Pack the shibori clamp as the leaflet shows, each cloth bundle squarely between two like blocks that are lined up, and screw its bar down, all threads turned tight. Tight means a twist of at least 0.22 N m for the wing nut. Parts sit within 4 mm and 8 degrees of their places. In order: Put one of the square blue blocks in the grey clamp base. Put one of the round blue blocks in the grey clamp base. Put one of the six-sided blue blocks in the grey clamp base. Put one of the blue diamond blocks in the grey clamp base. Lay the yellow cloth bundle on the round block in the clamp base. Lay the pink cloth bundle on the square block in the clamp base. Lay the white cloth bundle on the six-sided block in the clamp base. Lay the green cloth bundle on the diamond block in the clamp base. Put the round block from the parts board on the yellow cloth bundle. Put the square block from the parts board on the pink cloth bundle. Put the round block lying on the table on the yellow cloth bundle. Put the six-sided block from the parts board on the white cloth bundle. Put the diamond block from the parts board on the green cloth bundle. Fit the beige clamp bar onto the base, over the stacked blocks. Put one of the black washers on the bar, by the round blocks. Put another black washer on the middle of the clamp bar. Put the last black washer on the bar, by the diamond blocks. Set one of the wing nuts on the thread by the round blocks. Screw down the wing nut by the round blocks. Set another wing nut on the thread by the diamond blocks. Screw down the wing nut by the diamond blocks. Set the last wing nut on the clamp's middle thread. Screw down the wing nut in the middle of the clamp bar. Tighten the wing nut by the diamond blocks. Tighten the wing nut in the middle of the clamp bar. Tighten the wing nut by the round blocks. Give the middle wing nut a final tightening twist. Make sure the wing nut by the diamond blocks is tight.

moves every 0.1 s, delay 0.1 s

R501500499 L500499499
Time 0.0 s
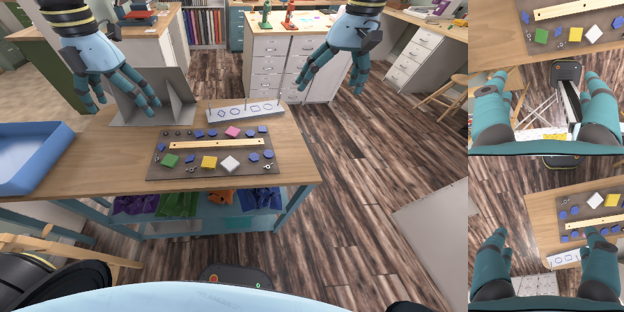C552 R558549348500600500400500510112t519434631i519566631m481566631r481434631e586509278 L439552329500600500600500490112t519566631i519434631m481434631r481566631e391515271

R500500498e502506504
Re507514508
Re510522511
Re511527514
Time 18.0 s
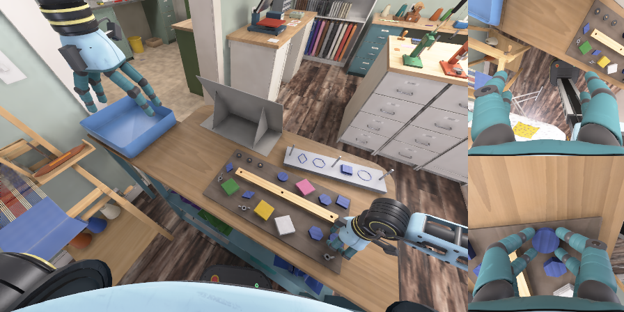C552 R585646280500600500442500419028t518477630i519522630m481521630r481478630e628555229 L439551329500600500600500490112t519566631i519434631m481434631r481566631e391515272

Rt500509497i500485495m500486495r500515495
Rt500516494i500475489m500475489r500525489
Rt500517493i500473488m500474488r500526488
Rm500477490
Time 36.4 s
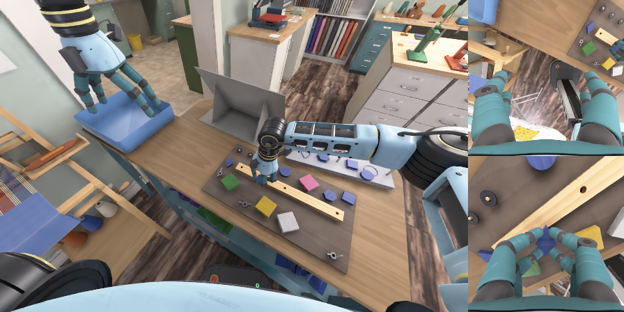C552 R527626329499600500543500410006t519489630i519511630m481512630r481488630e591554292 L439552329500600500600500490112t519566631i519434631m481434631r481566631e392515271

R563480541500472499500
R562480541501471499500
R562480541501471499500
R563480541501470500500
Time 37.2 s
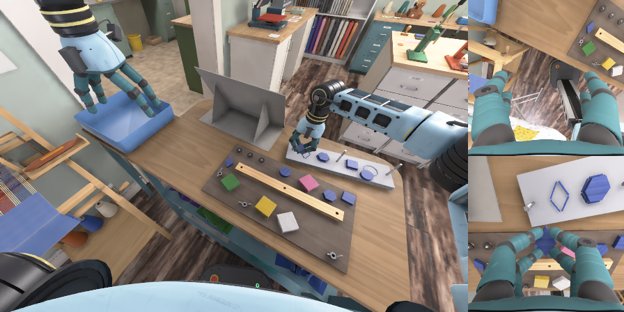C552 R566616357499600499587501451006t519489630i519511630m481512630r481488630e598550287 L439552329500600500600500490112t519566631i519434631m481434631r481566631e391515271

R536530522501487499500
R522534513
R511529506
hold
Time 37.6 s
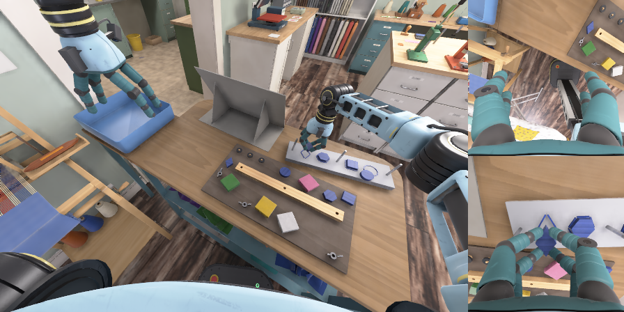C552 R578624364499600499593501464006t519489630i519511630m481512630r481488630e593555290 L439552329500600500600500490112t519566631i519434631m481434631r481566631e391515271

hold
R500503499
hold
hold
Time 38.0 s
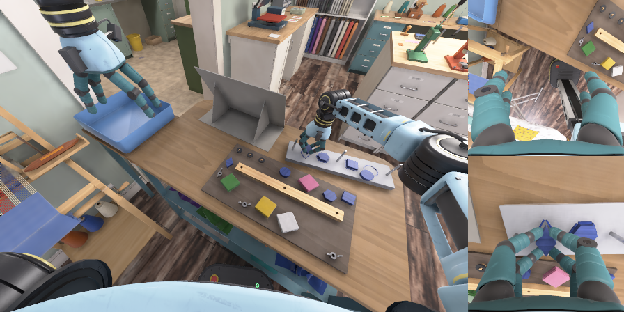C552 R578628365499600499593500465006t519489630i519511630m481512630r481488630e592557291 L439552329500600500600500490112t519566631i519434631m481434631r481566631e391515271

R499505498501499500500
R499510498
R499513498
R500512499
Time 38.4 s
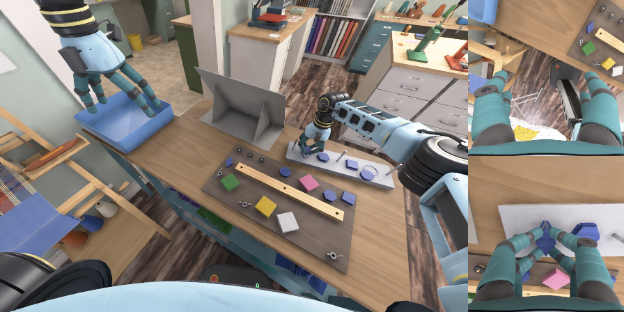C552 R578629364500600500594500465006t519489630i519511630m481512630r481488630e592558290 L439552329500600500600500490112t519566631i519434631m481434631r481566631e391515271

R500509499
R500506499t500511495i500481490m500481490r500519490
Rt500504498i500493497m500493497r500507497
Rt500499500i500501500m500501500r500499500
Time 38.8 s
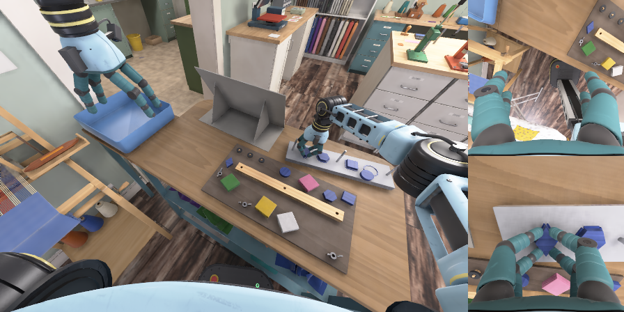C552 R578633365500600500594500465007t519489630i519511630m481512630r481488630e591560291 L439552329500600500600500490112t519566631i519434631m481434631r481566631e391515271

Rt500497500i500503500m500503500r500497500
Rt500496500i500504500m500504500r500496500
hold
hold
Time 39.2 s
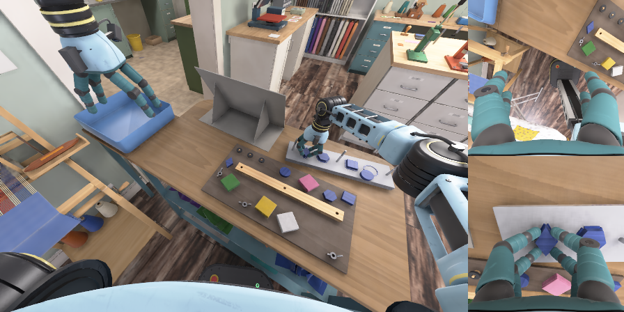C552 R578633365500600500594500465014t519485630i519515630m481515630r481484630e591560291 L439552329500600500600500490112t519566631i519434631m481434631r481566631e391515271

R500499498i500502500m500502500
R500499498t500498500i500502500m500502500r500499500
Rt500498501m500502501r500498501
Ri500502501
hold
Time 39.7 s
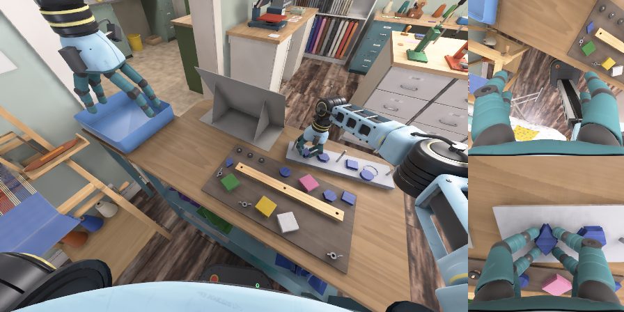C552 R578633365500600500594500465020t519482631i519518631m481518631r481482631e591560291 L439552329500600500600500490112t519566631i519434631m481434631r481566631e391515271

Rm500501500r500499500
Rt500499500
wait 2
R500489498
R501479498
R506471495
R513468491500502500500t500494500i500506500m500506500r500494500
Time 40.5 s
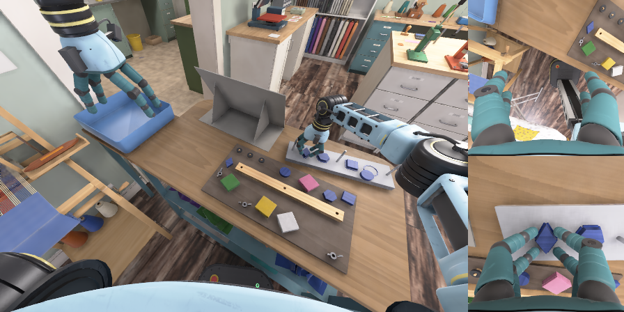C552 R578631365500600500594500465022t519481631i519519631m481519631r481481631e592559290 L439552329500600500600500490112t519566631i519434631m481434631r481566631e391515271

R525466484500506500500t500490500i500510500m500510500r500490500
R537465478500510500500e533479478
R548464472500513500500
R554466467499516500500
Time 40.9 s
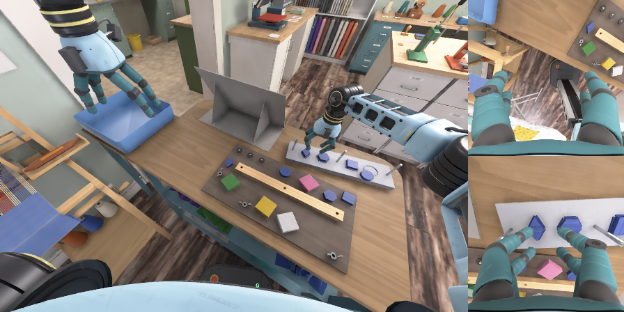C552 R583622362500600501593500462035t519474631i519525632m481525631r481475631e600553286 L439552329500600500600500490112t519566631i519434631m481434631r481566631e391515271

R559475464499519500500
R562487462499521500500
R563503462499521500500
R561517463499520500500
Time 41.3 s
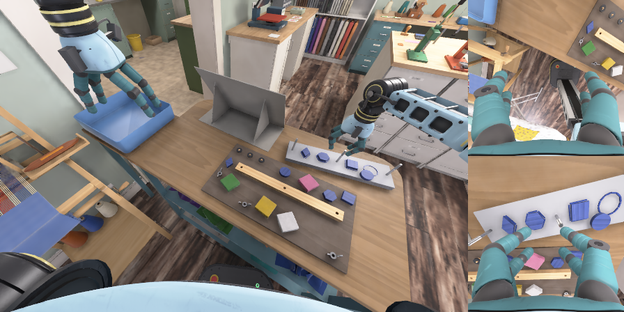C552 R600612353500600501585500447042t519471631i519529632m481529631r481471631e612548275 L439552329500600500600500490112t519566631i519434631m481434631r481566631e391515271

R556527466499518500500
R550532470499515500500
R542531475500511500500 L499500499
R533526480500508500500
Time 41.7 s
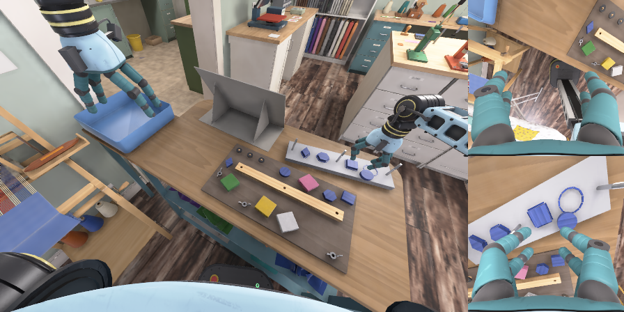C552 R621618341500600500570500428042t519471631i519529632m481529631r481471631e619551265 L439552329500600500600500490112t519566631i519434631m481434631r481566631e391515271

R520516486
R510508492
hold
hold
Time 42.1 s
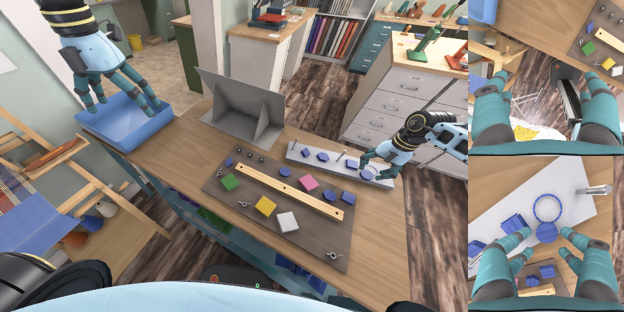C552 R629625336499600500564501424042t519471631i519529632m481529631r481471631e621553261 L439552329500600500600500490112t519566631i519434631m481434631r481566631e391515271

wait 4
R498499499
hold
hold
hold
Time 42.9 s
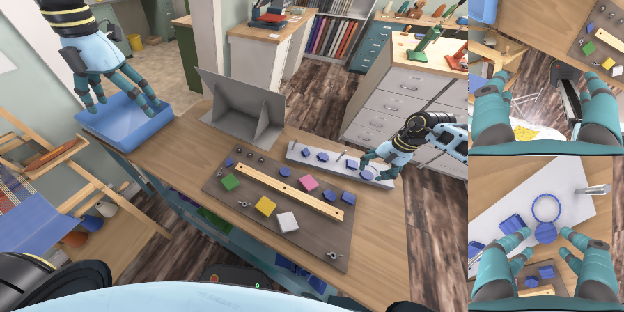C552 R629625336500600500564500423042t519471631i519529632m481529631r481471631e621553261 L439552329500600500600500490112t519566631i519434631m481434631r481566631e391515271

hold
R500506499
R501513500
R500517500
R500517500t500506500i500494500m500494500r500505500
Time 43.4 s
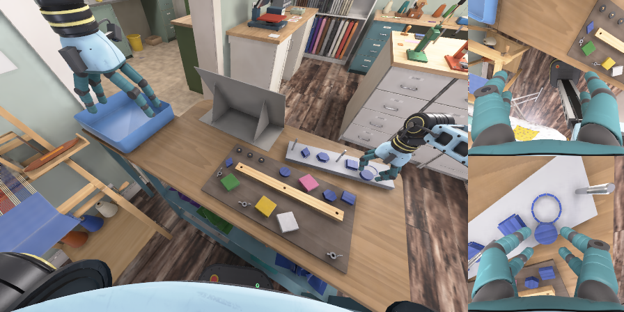C552 R629627336500600500564500423042t519471631i519529632m481529631r481471631e621554261 L439552329500600500600500490112t519566631i519434631m481434631r481566631e391515271

R500513499t500510500m500490500
R500509499t500505500m500495500r500505500
Rt500505500i500494500m500495500r500505500
Rt499500500m500499500r500505500
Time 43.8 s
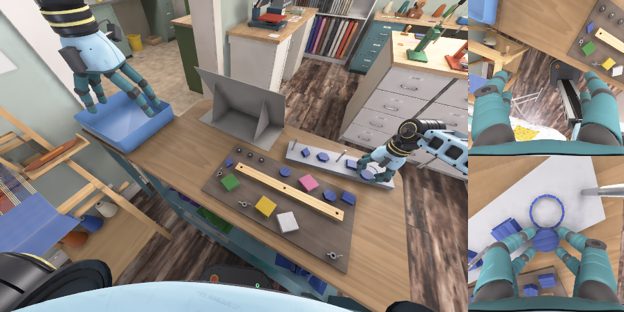C552 R629632336500600500564500423031t519477631i519525632m481523631r481475631e620556262 L439552329500600500600500490112t519566631i519434631m481434631r481566631e391515271

Rt500503500i500495499m500495499r500504499
Rt500510497i500485495m500484495r500515495
Rt500517494i500475489m500474489r500525490
Rt500518492i500473487m500472487r500527488
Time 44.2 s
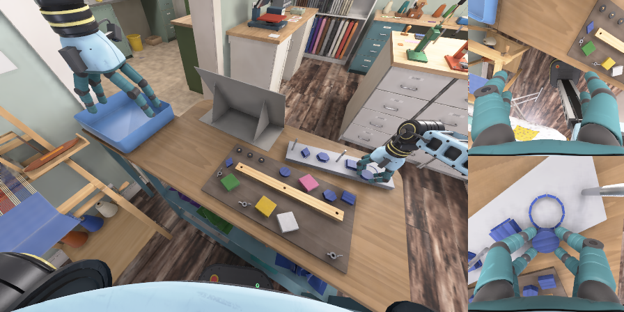C552 R630632336500600500564500423025t519479631i519520631m481521631r481478631e620556263 L439552329500600500600500490112t519566631i519434631m481434631r481566631e391515271

R500493499500502499500t499515494i500477490m500475489r500524490
R502483501500505499500t499512495i500480491m500477490r500522490
R506479504500511500500m500478491r500522491
R511483508500520500500t499511496i500481492
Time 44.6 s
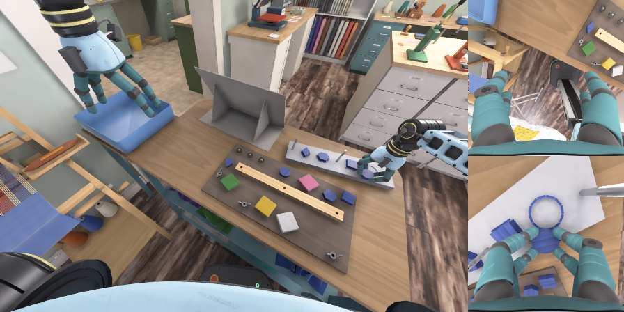C552 R630631336500600500563500422020t520482630i519518630m481519630r481479631e620555262 L439552329500600500600500490112t519566631i519434631m481434631r481566631e391515271

R515490511500527500500t499512495i500480491m500477490
R516496512500531500500i500479491m500476490r500523491
R516499512500530500500
R514500510500526500500t499513495m500476489r500524489
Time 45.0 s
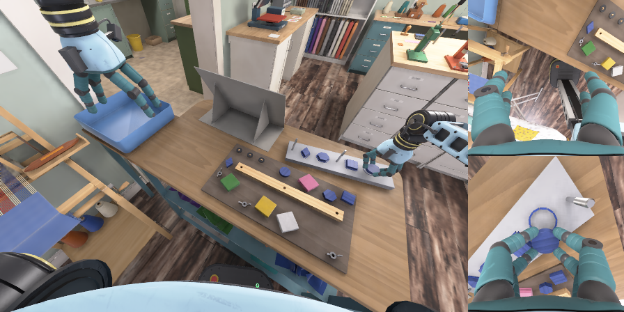C552 R634627339500600500542500409020t520482630i519518630m481519630r481479631e618555266 L439552329500600500600500490112t519566631i519434631m481434631r481566631e391515271

R510500507501519499500i500478490m500475489r500525489
R506500503501511499500
hold
hold
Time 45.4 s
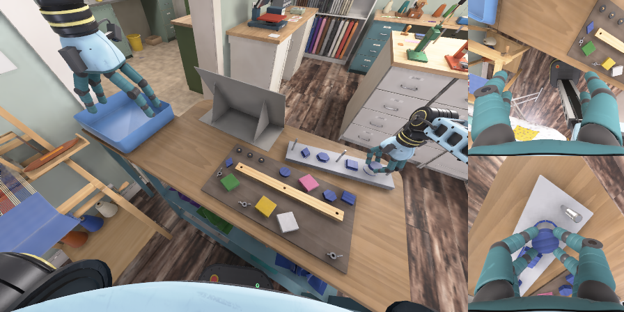C552 R638627342500600500520500402020t520482629i519518630m481519630r481479630e615556270 L439552329500600500600500490112t519566631i519434631m481434631r481566631e391515271

hold
hold
R500505500499500503500
R500510499498500506500
R500513499498500506500
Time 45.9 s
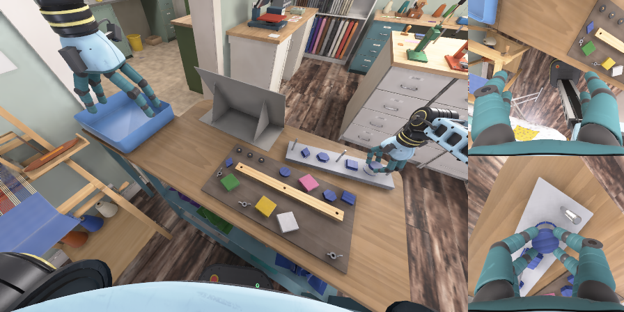C552 R638627342500600500517500401020t520482629i519518630m481519630r481479630e615556271 L439552329500600500600500490112t519566631i519434631m481434631r481566631e391515271

R500512499
R500509499
R499506498t499510497i501483493m501480492r501520493
R499503498t500503499i500494498m500493498r500507498
